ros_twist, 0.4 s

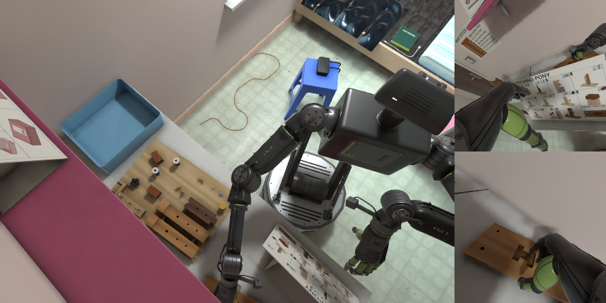R 695 -286 59, 4 26 -96, 99 -15 0, 36, tips 15 11 125, 15 82 125, 6 44 74, -10 40 66, -21 39 60. L 427 -3 352, 0 0 -100, -100 0 0, 96, tips 15 12 123, 21 -106 124, 4 -106 125, -13 -107 122, -28 -104 102. Base. Camera 581 -360 1261, -34 -11 -93, -31 95 1

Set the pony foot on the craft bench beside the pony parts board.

right_twist: {linear: {x: -0.007, y: 0.016, z: -0.045}, angular: {x: -0.02, y: 0.01, z: 0.01}}
right_gripper: {position: 0.037}
right_thumb: {thumb_x: 0.000, thumb_y: 0.000, thumb_z: 0.000}
right_index: {index_x: 0.000, index_y: 0.000, index_z: 0.000}
right_middle: {middle_x: 0.000, middle_y: 0.000, middle_z: 0.000}
right_ring: {ring_x: 0.000, ring_y: 0.000, ring_z: 0.000}
right_little: {little_x: 0.000, little_y: 0.000, little_z: 0.000}
left_twist: {linear: {x: 0.000, y: 0.000, z: 0.000}, angular: {x: 0.00, y: 0.00, z: 0.00}}
left_gripper: {position: 0.096}
left_thumb: {thumb_x: 0.000, thumb_y: 0.000, thumb_z: 0.000}
left_index: {index_x: 0.000, index_y: 0.000, index_z: 0.000}
left_middle: {middle_x: 0.000, middle_y: 0.000, middle_z: 0.000}
left_ring: {ring_x: 0.000, ring_y: 0.000, ring_z: 0.000}
left_little: {little_x: 0.000, little_y: 0.000, little_z: 0.000}
cmd_vel: {linear: {x: 0.000, y: 0.000}, angular: {z: 0.000}}
